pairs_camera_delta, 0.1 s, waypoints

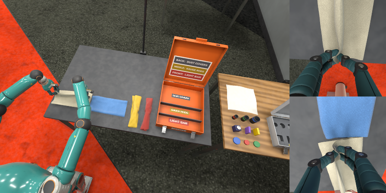R -462 0 1182, -11 44 89, -18 87 -45, 0, tips 0 -6 146, 12 7 147, -12 7 147. L -709 -34 1189, 2 46 89, -16 88 -45, 0, tips 0 6 146, 12 -4 147, -12 -3 146. Base. Camera 1124, 5 -46 -89

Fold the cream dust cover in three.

R: position x=+2 y=-6 z=+15 rotation rx=+0.7 ry=+0.8 rz=-0.2 thumb thumb_x=+0 thumb_y=+31 thumb_z=-20 index index_x=+0 index_y=-24 index_z=-13 middle middle_x=+0 middle_y=-24 middle_z=-13 | L: position x=+0 y=-5 z=+14 rotation rx=-1.1 ry=-0.5 rz=+0.1 thumb thumb_x=+0 thumb_y=-29 thumb_z=-20 index index_x=+0 index_y=+25 index_z=-14 middle middle_x=+0 middle_y=+21 middle_z=-12 | base forward=+0 left=+0 turn_left=+0.0
